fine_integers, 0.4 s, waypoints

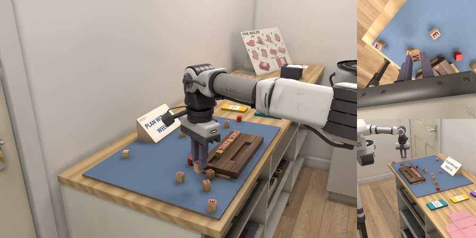R 590 199 89, 1 0 -100, 86 -51 0, 19. Base. Camera 286 883 498, 44 -82 -36, -89 -46 -2
58985,19947,8851,27257,15621,94,1871,0,0,0

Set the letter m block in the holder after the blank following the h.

59157,15984,8860,31068,4567,97,0,-4,-2,0
